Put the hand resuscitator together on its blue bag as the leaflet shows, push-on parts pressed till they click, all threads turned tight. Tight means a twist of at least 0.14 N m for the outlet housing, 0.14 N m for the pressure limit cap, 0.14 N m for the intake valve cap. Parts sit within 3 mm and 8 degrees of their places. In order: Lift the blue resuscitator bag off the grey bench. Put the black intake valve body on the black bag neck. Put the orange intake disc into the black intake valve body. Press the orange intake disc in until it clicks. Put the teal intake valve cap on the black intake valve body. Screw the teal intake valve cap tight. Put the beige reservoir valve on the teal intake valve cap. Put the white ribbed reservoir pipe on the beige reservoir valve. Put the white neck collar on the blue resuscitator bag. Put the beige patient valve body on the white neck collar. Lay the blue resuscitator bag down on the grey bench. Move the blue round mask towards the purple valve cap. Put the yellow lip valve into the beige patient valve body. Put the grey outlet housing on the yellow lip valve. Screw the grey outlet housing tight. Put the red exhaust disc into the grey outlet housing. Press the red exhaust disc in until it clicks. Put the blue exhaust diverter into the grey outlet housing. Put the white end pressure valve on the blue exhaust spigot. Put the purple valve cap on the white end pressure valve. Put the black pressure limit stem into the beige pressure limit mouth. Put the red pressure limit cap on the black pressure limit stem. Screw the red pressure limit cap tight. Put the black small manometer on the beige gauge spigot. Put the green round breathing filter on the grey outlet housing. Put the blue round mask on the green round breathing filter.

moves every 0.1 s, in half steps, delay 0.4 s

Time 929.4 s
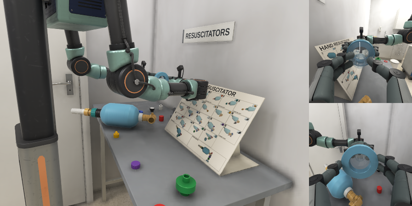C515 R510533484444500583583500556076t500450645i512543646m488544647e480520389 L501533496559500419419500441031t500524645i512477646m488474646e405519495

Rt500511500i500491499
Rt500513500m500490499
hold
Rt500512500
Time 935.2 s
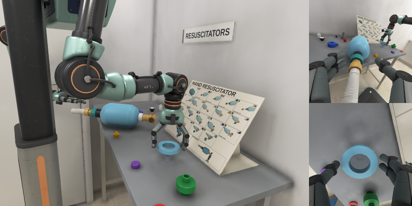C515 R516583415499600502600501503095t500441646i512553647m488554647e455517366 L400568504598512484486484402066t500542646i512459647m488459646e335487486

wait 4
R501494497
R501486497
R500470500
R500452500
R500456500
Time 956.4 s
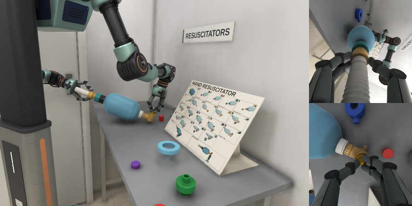C515 R501579512472596505586523545002t500491645i512511646m488509646e478514440 L408561519593532481535407513032t500524644i512475646m488476646e321512464

R490518497t500505498
R490522497
R489524498i500497499m500498499
hold
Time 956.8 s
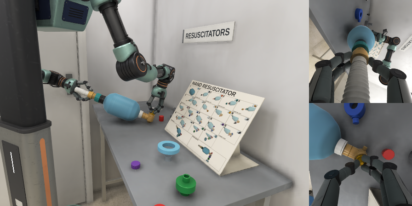C515 R500580512472596505586522546002t500491645i512510646m488508646e478515441 L408561518593532481535407513032t500524644i512475646m488476646e321512464

Rm500498500
hold
hold
R497506497
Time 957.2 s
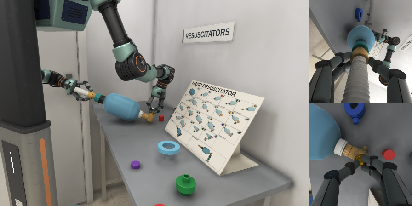C515 R500581512473596506586522546002t500490645i512510646m488508645e477515441 L408561518593532481535407513032t500524644i512475646m488476646e321512464

R501492496
R503488497
Rt500504499
R501492497t500503499i500496499
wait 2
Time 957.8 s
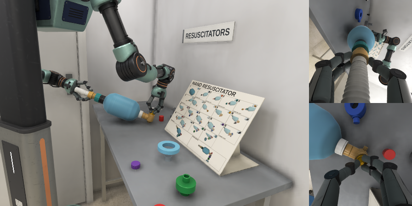C515 R500580512472596505586523545002t500491645i512511646m488509646e477515441 L408561519593532481535407513032t500524644i512475646m488476646e321512464

L497498499
Rt500505498i500495498
Rm500496499
hold
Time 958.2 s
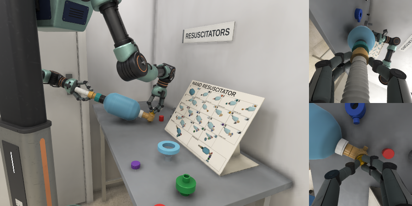C515 R500579512472596505586523545002t500491645i512511647m488508646e478514440 L408561518593532481535407513032t500524644i512475646m488476646e321512464

Rt500504499i500496499m500497499
Rt500501500i500499500m500499500
R497498499t500499500i500501500m500501500
Rt500498500i500503500m500503500
Rt500497500i500504500m500504500
Rt500492500i500507500m500507500
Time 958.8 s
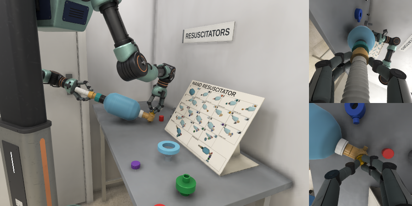C515 R501579512472596505586523545002t500491646i512511647m488508646e478514440 L408561519593532481535407513032t500524644i512475646m488476646e321512464

R499496498t500492500i500505500m500507500
R501490497m500506500
R503484497
R507470495
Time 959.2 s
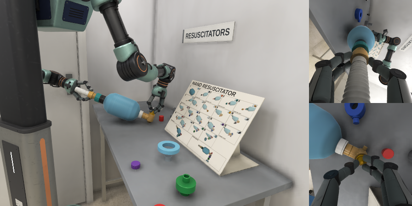C515 R501579512472596505586523545007t500488646i512514647m488511647e478514440 L408561519593532481535407513032t500524644i512475646m488476646e321512464

R509462495
R508470497
hold
hold
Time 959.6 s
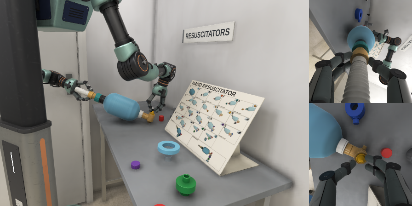C515 R501577512472596505586523545020t500481646i512518647m488518647e479514440 L408561519593533481535407513032t500524644i512475646m488476646e321512464

hold
R522494514504492494500t500492500i500508500m500508500
R548490528509482488500t500484500i500516500m500516500
R575484544509472482500t500478500i500522500m500522500
R589486554507468478500
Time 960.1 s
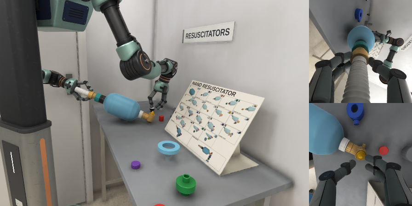C515 R503573512472596505586523545020t500481646i512518647m488518647e481513439 L408561519593532481535407513032t500524644i512475646m488476646e321512464

R598492557503468473500
R597500553496472470500
R576502541493478473500
R550502529493484479500
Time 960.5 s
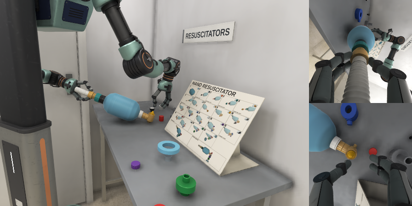C515 R512571517478597506582515556048t500467646i512531647m488532647e484511445 L408561518593532481535407513032t500524644i512475646m488476646e321512464

R525500510496492489500
R507498502498496494500
hold
hold
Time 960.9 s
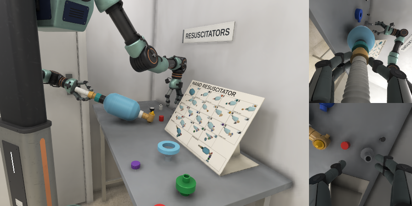C515 R531571528494600502570502571066t500458646i512541647m488541647e488507462 L408561519593533481535407513032t500524644i512475646m488476646e321512464

hold
R492510503
R489522504
R490534501
